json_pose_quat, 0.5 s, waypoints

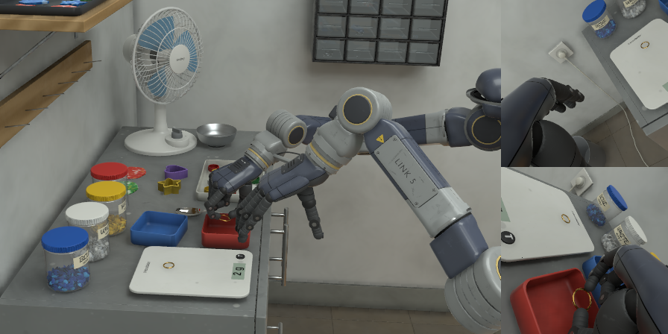R 660 -62 845, 25 3 -97, 75 63 21, 12, tips 17 27 106, 18 65 108, 6 44 64, -10 42 57, -22 41 52. L 539 255 989, 0 0 -100, -100 0 0, 96, tips 15 12 123, 21 -106 124, 4 -106 125, -13 -107 122, -28 -104 102. Camera 553 1213 1481, 4 -93 -37, -100 -5 2
{"right": {"position": [0.660, -0.062, 0.845], "rotation": [0.108, 0.426, 0.896, 0.067], "gripper": 0.012, "thumb": [0.017, 0.027, 0.106], "index": [0.018, 0.065, 0.108], "middle": [0.006, 0.044, 0.064], "ring": [-0.010, 0.042, 0.057], "little": [-0.022, 0.041, 0.052]}, "left": {"position": [0.539, 0.255, 0.989], "rotation": [0.001, 0.707, -0.707, 0.000], "gripper": 0.096, "thumb": [0.015, 0.012, 0.123], "index": [0.021, -0.106, 0.124], "middle": [0.004, -0.106, 0.125], "ring": [-0.013, -0.107, 0.122], "little": [-0.028, -0.104, 0.102]}}

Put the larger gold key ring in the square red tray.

{"right": {"position": [0.661, -0.063, 0.833], "rotation": [0.107, 0.426, 0.896, 0.066], "gripper": 0.008, "thumb": [0.017, 0.029, 0.105], "index": [0.018, 0.061, 0.106], "ring": [-0.011, 0.042, 0.057], "little": [-0.021, 0.040, 0.052]}}
